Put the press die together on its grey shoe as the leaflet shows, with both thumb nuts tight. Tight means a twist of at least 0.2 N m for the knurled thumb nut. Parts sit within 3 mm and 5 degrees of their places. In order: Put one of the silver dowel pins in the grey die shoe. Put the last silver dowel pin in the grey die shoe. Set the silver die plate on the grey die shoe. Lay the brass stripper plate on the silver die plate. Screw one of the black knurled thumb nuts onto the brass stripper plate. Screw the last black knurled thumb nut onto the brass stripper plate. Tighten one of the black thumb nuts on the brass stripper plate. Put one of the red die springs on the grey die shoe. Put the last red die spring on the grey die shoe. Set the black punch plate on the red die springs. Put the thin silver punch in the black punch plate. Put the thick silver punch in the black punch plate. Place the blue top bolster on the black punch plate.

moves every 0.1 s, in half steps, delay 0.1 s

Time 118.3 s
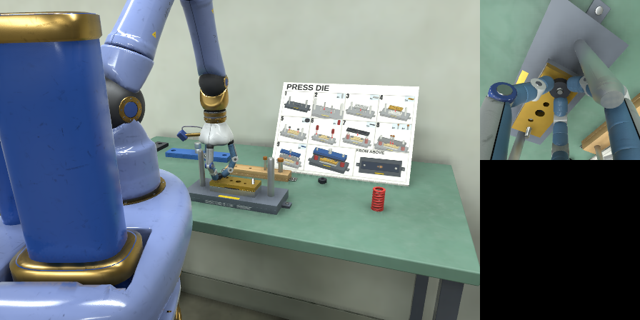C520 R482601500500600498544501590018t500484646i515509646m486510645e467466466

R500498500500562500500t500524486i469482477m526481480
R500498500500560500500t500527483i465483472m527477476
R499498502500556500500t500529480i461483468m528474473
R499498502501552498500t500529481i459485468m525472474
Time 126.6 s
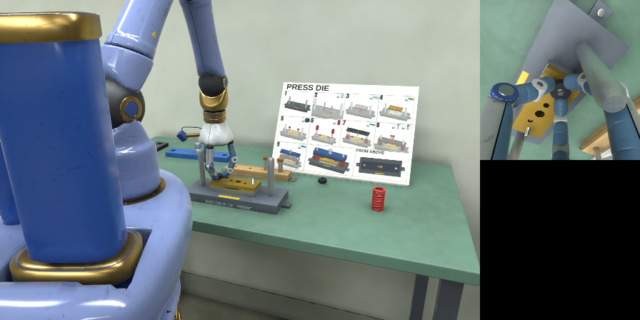C520 R482601500500600498537502593017t500485646i516505645m485510646e467466466

R502498501500548500500t500527483i467488476m532478473
R501498503500560500500t500529480i463487472m534476469
R501498503500562500500i462489472m532474469
R499496504501560498500i461492472m530471470
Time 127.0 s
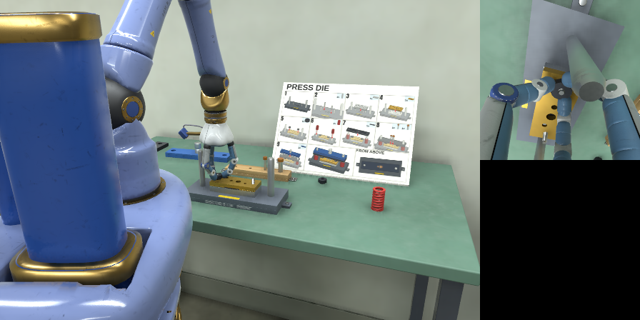C520 R482601499499600499569502572017t500486645i518499644m490515645e465466467

R501496506501554498500t500528481i459496472m527468470
R500496507501540498500i459499473m525465470
R500496507500526500500i458502474m523463470
R502500501500490500500t501528481i459503474m521462470
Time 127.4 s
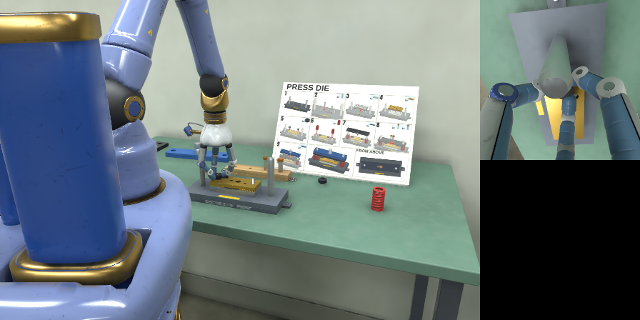C520 R482601499499600499586501551017t500486645i516496643m493518644e463466468

R503500495t501528481i463507478m522460469
Rt501528481i464508479m523459468
Rt501528481i464509479m523458468
Rt501528481i464510479m523457467
R501500498t502528481i463512479m522456466
Rt502528480i463513479
